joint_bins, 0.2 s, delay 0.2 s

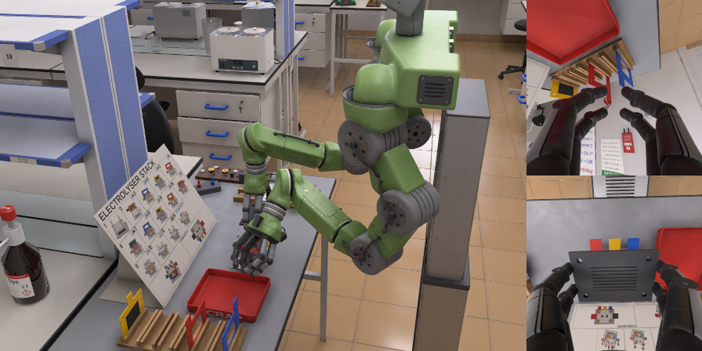R joints -23 -25 77 59 58 -146 -9, 431 -50 164, -1 -1 -100, -1 100 -1, 114, tips 18 -65 148, 18 65 148, -18 65 148, -18 -64 148. L joints -33 -40 54 94 2 -140 38, 382 227 175, 30 70 -65, -87 47 11, 18, tips 19 17 146, 18 -17 147, -18 -17 147, -18 17 147. Torso joints 829. Base. Camera -21 1324 1076, 26 -84 -48, -96 -28 -4

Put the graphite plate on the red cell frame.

128 128 128 128 128 128 128 200 128 128 128 128 128 128 128 128 128 128 128 128 161 133 142 113 160 118 148 37 128 128 128 128 128 128 128 128 128 128 128 128 128 128 128 128
